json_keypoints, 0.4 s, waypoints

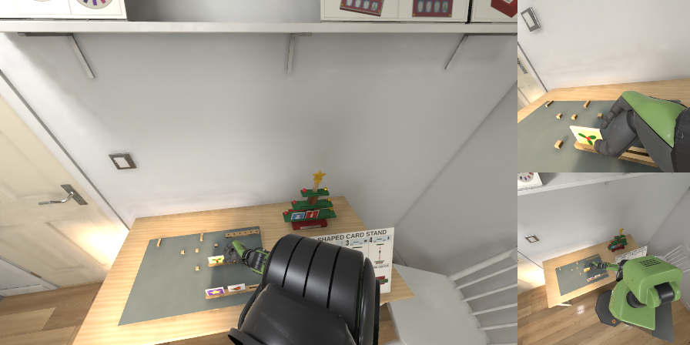R 419 -329 72, 57 45 -69, 62 -78 0, 12, tips 15 28 124, 15 65 125, 6 43 74, -10 40 66. Base. Head -60 39. Camera 93 -75 879, 39 -68 -63, -87 -50 0
{"arm": {"points": [350.9, -382.7, 155.1, 409.3, -316.6, 72.3, 428.9, -341.4, 72.3], "thumb": [14.6, 27.8, 124.1], "index": [15.0, 65.4, 124.8], "middle": [6.5, 43.3, 73.9], "ring": [-10.1, 40.2, 65.9]}, "base": [0.0, 0.0, 0.000], "head": [-1.053, 0.677]}

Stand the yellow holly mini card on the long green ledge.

{"arm": {"points": [358.3, -376.8, 136.3, 415.2, -311.8, 51.5, 434.9, -336.9, 51.5], "thumb": [14.8, 27.6, 124.1], "index": [14.3, 65.7, 124.7], "middle": [6.4, 43.2, 73.9], "ring": [-10.1, 40.2, 66.0]}, "head": [-1.051, 0.677]}
